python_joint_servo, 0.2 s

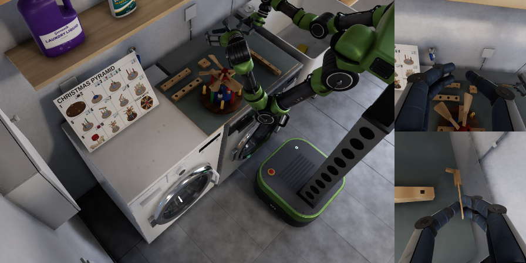R joints 0 42 49 34 -100 -13, 759 -81 919, 50 60 -63, 83 -14 54, 0, tips 0 -5 145, 12 8 146, -12 9 146. L joints 31 23 134 67 -101 84, 590 329 1257, 91 0 -42, 0 -100 0, 17, tips 0 18 145, 12 -17 147, -12 -16 147. Torso joints 640. Base. Camera -117 1091 2198, 37 -36 -86, -68 -73 1
right.servo_j([0.006, 0.732, 0.863, 0.586, -1.741, -0.231])
right.gripper.move(0.000)
right.move_thumb(0.000, -0.005, 0.145)
right.move_index(0.012, 0.008, 0.146)
right.move_middle(-0.012, 0.009, 0.146)
left.servo_j([0.532, 0.408, 2.333, 1.177, -1.761, 1.466])
left.gripper.move(0.017)
left.move_thumb(0.000, 0.018, 0.145)
left.move_index(0.012, -0.017, 0.147)
left.move_middle(-0.012, -0.016, 0.147)
torso.move(0.640)
base.move(0.000, 0.000, 0.000)

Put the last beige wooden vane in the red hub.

right.servo_j([-0.054, 0.561, 1.213, 0.623, -1.708, -0.335])
right.move_thumb(0.000, 0.010, 0.137)
right.move_index(0.012, -0.004, 0.141)
right.move_middle(-0.012, -0.003, 0.141)
